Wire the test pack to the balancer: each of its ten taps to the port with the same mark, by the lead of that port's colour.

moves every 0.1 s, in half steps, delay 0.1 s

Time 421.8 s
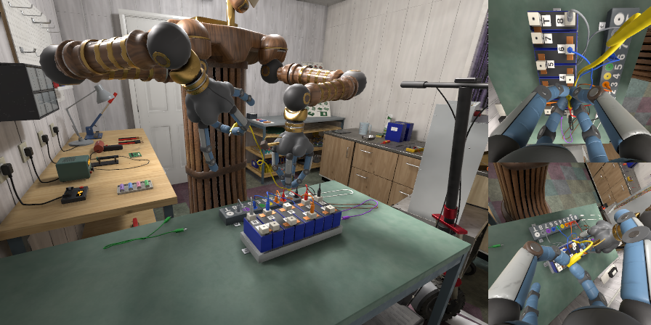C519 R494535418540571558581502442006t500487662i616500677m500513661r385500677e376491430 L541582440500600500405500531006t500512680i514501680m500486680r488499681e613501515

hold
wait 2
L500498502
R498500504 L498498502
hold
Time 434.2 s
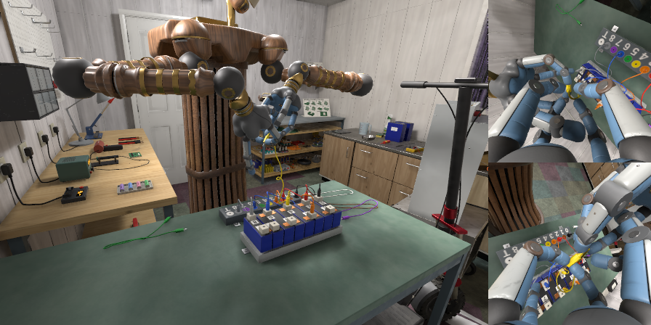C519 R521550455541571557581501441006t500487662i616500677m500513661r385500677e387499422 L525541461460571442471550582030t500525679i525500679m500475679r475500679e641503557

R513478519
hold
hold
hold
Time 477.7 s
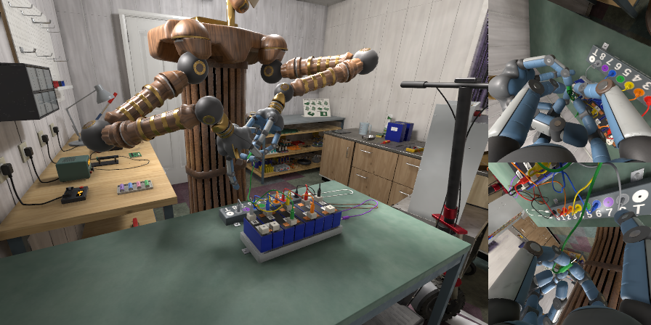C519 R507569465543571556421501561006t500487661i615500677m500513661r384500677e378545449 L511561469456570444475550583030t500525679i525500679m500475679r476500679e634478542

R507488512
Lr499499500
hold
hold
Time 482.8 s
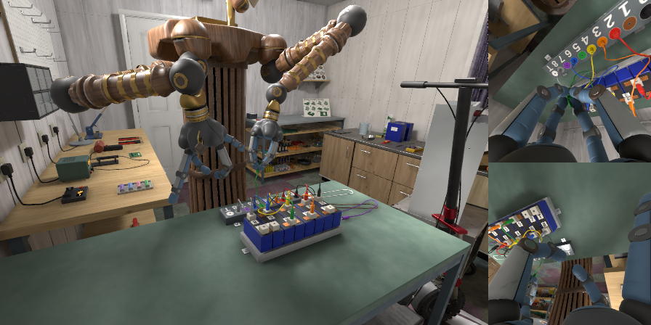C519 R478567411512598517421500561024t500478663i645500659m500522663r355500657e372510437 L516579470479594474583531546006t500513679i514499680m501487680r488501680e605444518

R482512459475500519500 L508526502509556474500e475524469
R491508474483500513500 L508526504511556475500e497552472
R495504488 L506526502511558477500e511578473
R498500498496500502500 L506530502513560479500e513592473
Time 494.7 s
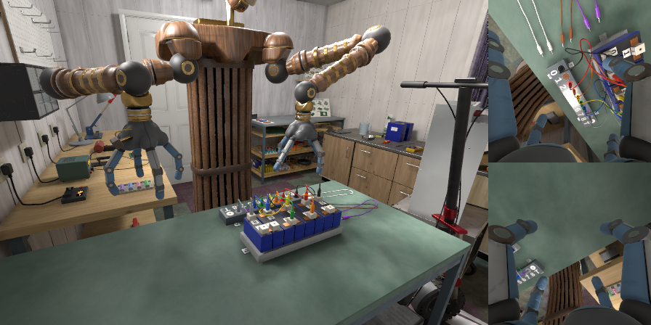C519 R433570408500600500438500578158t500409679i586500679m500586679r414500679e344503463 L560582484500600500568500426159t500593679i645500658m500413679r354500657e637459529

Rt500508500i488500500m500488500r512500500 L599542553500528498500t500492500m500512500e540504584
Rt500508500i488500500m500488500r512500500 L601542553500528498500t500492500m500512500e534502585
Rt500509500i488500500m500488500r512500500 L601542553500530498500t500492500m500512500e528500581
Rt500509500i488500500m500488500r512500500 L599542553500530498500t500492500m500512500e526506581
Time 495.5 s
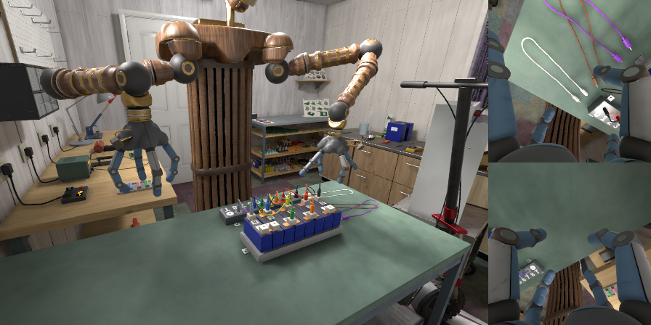C519 R433569408500600500438500578109t500430679i558500679m500559679r442500679e344503463 L601602507499600500531500405111t500572679i645500658m500441679r354500657e651465569

Rt500512500i488500500m500487500r512500500 L510528506t500488499m500512498
Rt500512500i488500500m500487500r512500500 Lt500488500m500512494
Rt500512500i488500500m500487500r512500500 Lt500488500m500512490
R500498504t500512500i487500500m500487500r512500500 Lt500488500m500511487
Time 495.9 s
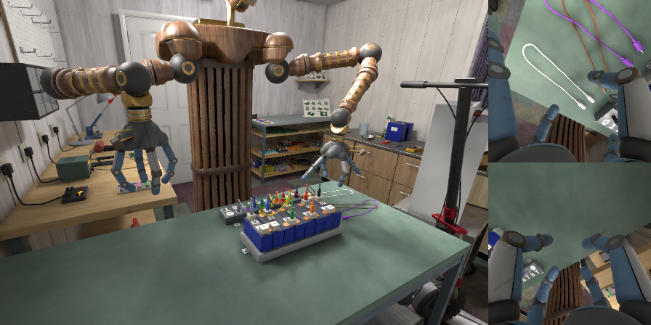C519 R433570408500600500438500578080t500445679i544500679m500544679r456500679e344503463 L604607508500600500529500404082t500558679i645500658m500456675r354500657e652469571

Rt500512500i487500500m500487500r513500500 Lt500488498m500512490
Rt500512500i487500500m500487500r513500500 Lt500488492m500511493
Rt500512500i494500500m500494500r506500500 L500500500t500489489m500511497
R502498500t500512499i494500499m500494499r506500499 Lt500490488m500507499
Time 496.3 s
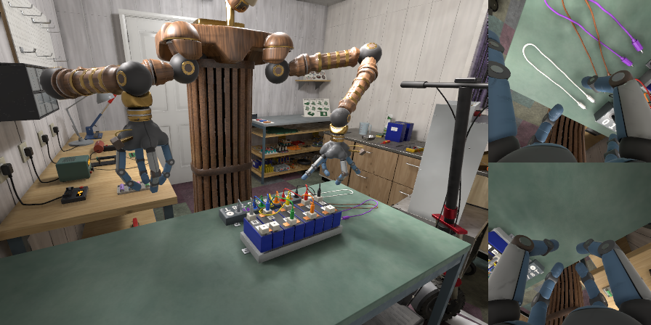C519 R433570408500600500438500578050t500460679i530500680m500529680r470500679e344503463 L604607508500600500529500404053t500543674i645500658m500470664r354500657e652469571

Rt500512499i496500499 L498498500t500487491m500505500
Rt500501499i495500498m500495498r505500498 Lm500504500
Rt500504498i488500495m500488495r512500495 Lt500492498
Rt500503500i499500500m500499500r501500500 Lt500495499
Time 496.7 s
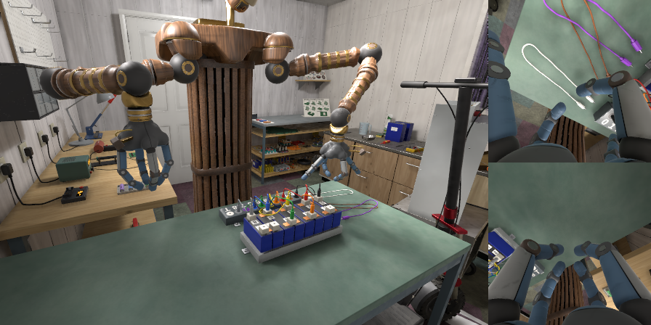C519 R433570408500600500438500578035t500470678i525500678m500525678r475500678e344503463 L604607508500600500529500404032t500529663i645500658m500477663r354500657e652469571

Rt500502501 Lt500496500
Rt500502502 Lt500496500
Rt500499500i500500501m500500501r500500501 Lt500498499m500502499
Rt500507497i490500496m500490496r510500496 Lt500498500m500501500
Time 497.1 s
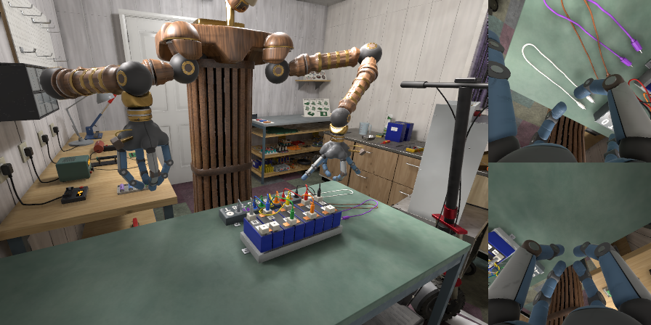C519 R433570408500600500438500578032t500472679i524500678m500524678r476500678e344503463 L604607508500600500529500404026t500524663i645500658m500478663r354500657e652469571

Rt500501500i499500500m500499500r501500500 Lt500498500m499500500
Rt500507498i493500496m500492496r507500496 Lm500499500
Rt500499502i507500503m500506503r494500503
Rm500506502
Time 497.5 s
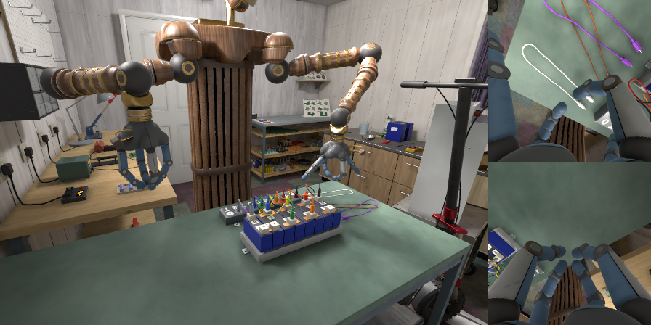C519 R433570408500600500438500578021t500477677i518500676m500518676r481500676e344503463 L604607508500600500529500404024t500522663i645500658m500478663r354500657e652469571

hold
Ri503500501
Rm500501500
hold
hold
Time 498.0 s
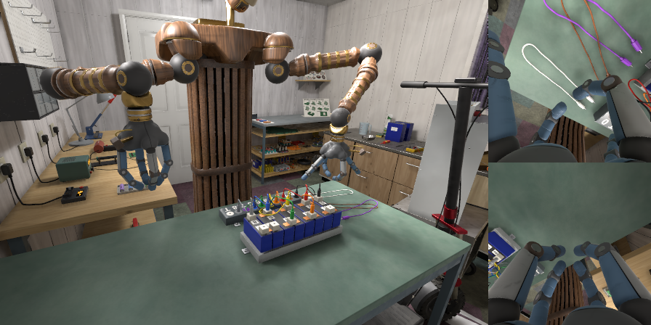C519 R433570408500600500438500578030t500475679i525500679m500525679r476500679e344503463 L604607508500600500529500404024t500522663i645500658m500478663r354500657e652469571

L500528504
L500558506
L500570506e511590512
L500568504e509594520
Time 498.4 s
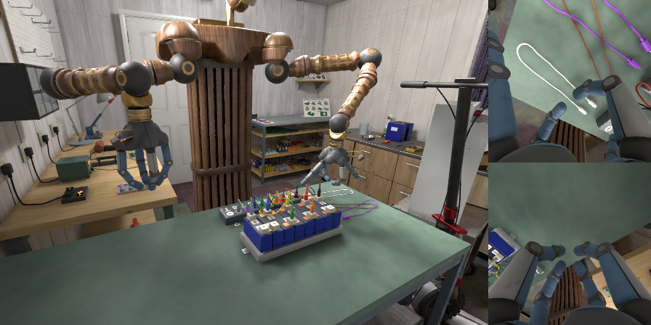C519 R433570408500600500438500578030t500475679i525500679m500525679r476500679e344503463 L604615508500600500529500404024t500522663i645500658m500478663r354500657e653475570

R500498504e504506496 L500560504e502570508
Re504500496 L498546504
L498534502
L500526500
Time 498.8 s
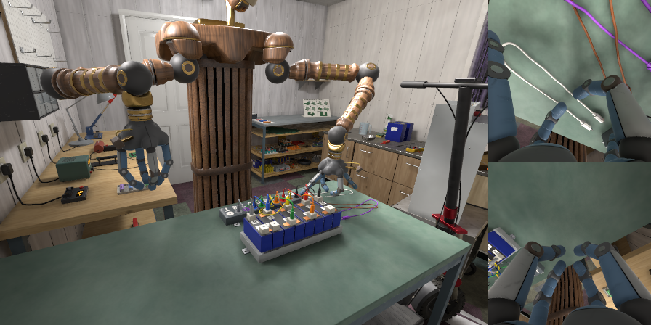C519 R433569408500600500438500578030t500475679i525500679m500525679r476500679e344503463 L604627509500600500529501404024t500522663i645500658m500478663r354500657e654491572

L500520502e500526506
L500516502e501532516
hold
hold
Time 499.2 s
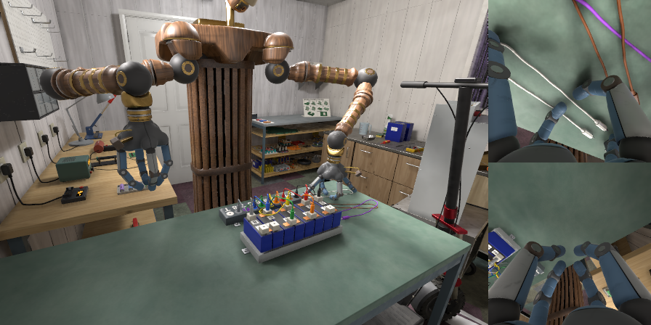C519 R433570408500600500438500578030t500475679i525500679m500525679r476500679e344503463 L604632508500600500529500404023t500521662i645500658m500478662r354500657e654497574

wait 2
Lt500496501m500504501
hold
Lt500495500m500505500
L500502504t500495500m500505500
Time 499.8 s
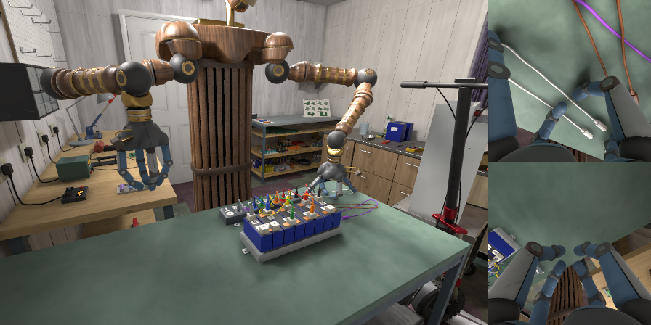C519 R433570408500600500438500578030t500475679i525500679m500525679r476500679e344503463 L604632508500600500529500404018t500518663i645500658m500481663r354500657e654497574

Lt500495500m500505500
Lt500496500m500504500
Lt500496500m500504500
Lt500496500m500504500
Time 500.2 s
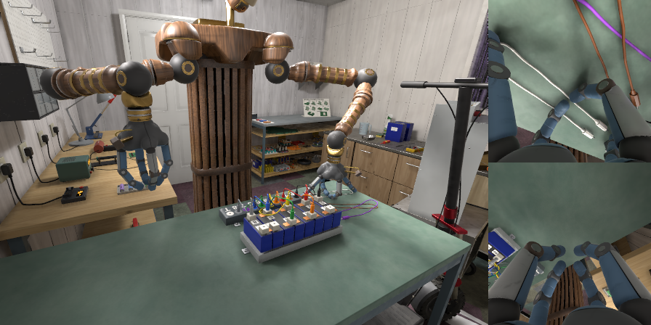C519 R433570408500600500438500578030t500475679i525500679m500525679r476500679e344503463 L604632509500600500529500404006t500512662i645500658m500486662r354500657e654497574

Lt500496501m500504501
Lt500496501m500504501
Lt500496501m500504501
Lt500495500m500505501
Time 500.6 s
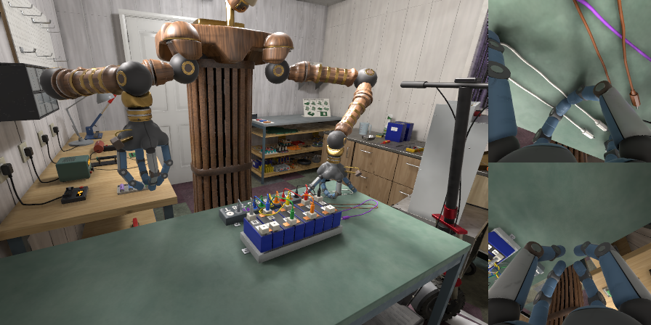C519 R433570408500600500438500578030t500475679i525500679m500525679r476500679e344503463 L604632509500600500529500404000t500508663i645500658m500490663r354500657e654497574

Lt500500499m500501499
Lt500495496i499500501m500508494r502500502
Lt500491492i495500504m500514489r506500505
Lt500488491i491500507m500518486r508500507
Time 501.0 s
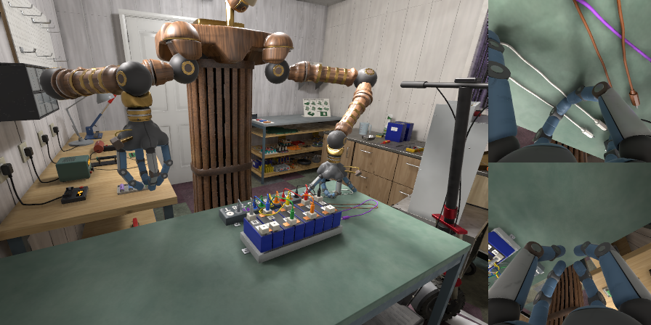C519 R433570408500600500438500578030t500475679i525500679m500525679r476500679e344503463 L603631509500600500529500404000t500507663i645500658m500491663r354500658e654497574

Li491500507r508500507
Li492500506r508500506
L500504500498500500500i492500506r508500506
Lr508500506
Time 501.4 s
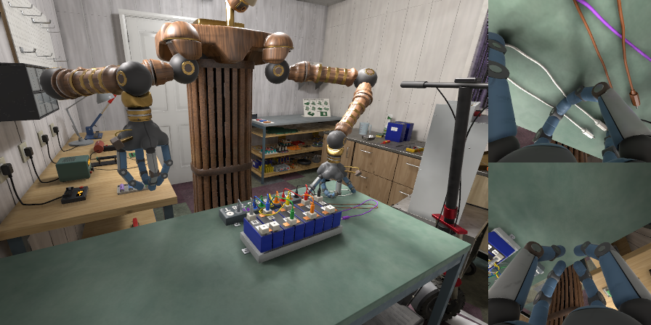C519 R433570408500600500438500578030t500475679i525500679m500525679r476500679e344503463 L604631509500600500529500404000t500506663i640500662m500491664r362500664e654497574

L500504502i492500506r508500506
hold
hold
L500486502r508500505
